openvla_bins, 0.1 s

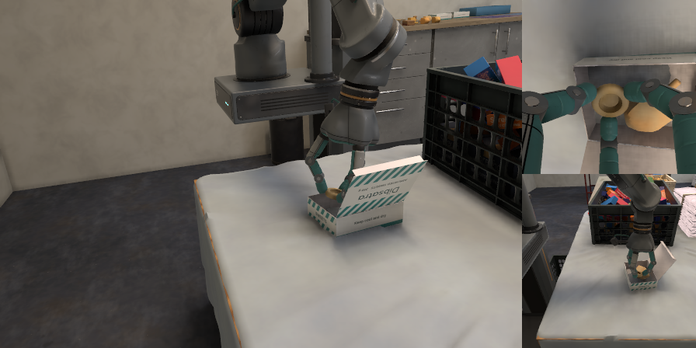R 129 26 751, -16 92 35, 95 23 -18, 31, tips 0 -22 146, 21 12 146, -21 12 146. Camera 356, -7 -93 -35

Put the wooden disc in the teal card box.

128 134 130 128 128 128 29 128 128 128 128 128 128 128 128 128
